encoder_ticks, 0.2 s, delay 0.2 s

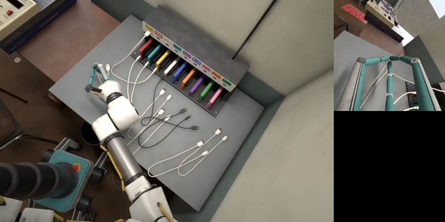R joints 4 64 -48 123 39 -9 82, 488 -119 97, 55 72 -42, 83 -53 17, 5, tips 0 -9 199, 6 3 198, -8 6 198. Torso joints 464. Base. Camera 180 -464 841, 32 3 -95, 33 -94 8
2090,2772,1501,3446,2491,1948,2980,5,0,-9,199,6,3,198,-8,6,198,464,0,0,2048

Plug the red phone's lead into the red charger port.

2074,2860,1493,3383,2611,2199,3074,0,-1,-3,197,6,2,198,-2,-1,195,464,0,0,2048
